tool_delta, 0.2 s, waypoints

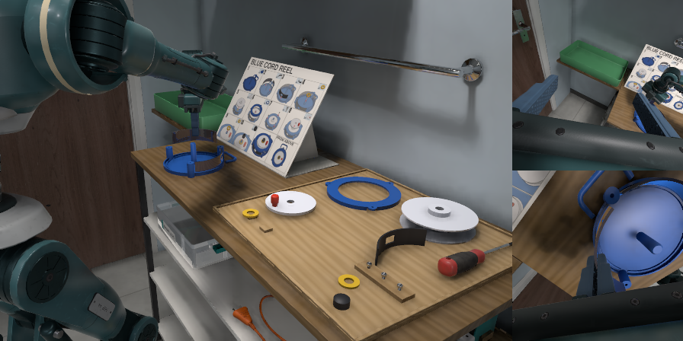R -183 382 1257, 0 100 0, 3 0 -100, 2. L -593 41 1247, 58 38 72, 78 1 -63, 110. Base. Camera 459, 0 38 93, 100 0 0

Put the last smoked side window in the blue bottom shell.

R500500506500500500498 L500500500 B500500500
